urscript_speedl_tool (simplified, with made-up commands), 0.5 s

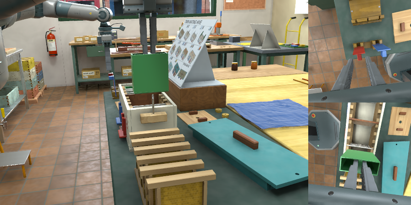R -17 111 836, 1 100 -1, 98 0 19, 11. L -241 249 1475, 1 100 0, 19 0 -98, 36. Base. Camera 393, -1 29 96, 100 3 0

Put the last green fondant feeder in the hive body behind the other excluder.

right: speedl(in_tool([0.001, -0.003, 0.024, 0.00, 0.00, 0.00]), a=5)
right: rq_move(241)
left: speedl(in_tool([0.000, 0.000, 0.000, 0.00, 0.00, 0.00]), a=5)
left: rq_move(184)
set_base([0.000, 0.000, 0.000])
